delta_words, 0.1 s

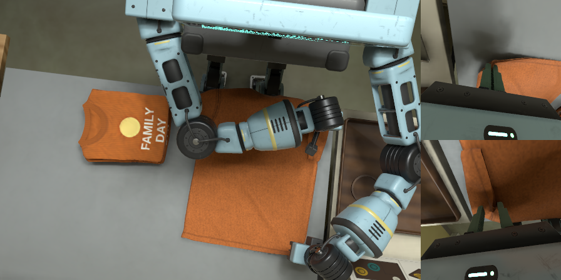R 301 1166 180, 11 99 4, -99 11 9, 30. L 247 1164 -170, -15 99 2, -97 -15 22, 2. Base. Camera 2002, 0 99 11, 100 0 0

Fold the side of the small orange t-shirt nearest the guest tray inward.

R up 3 L right 0 tipaway 0 close 2 B500500500
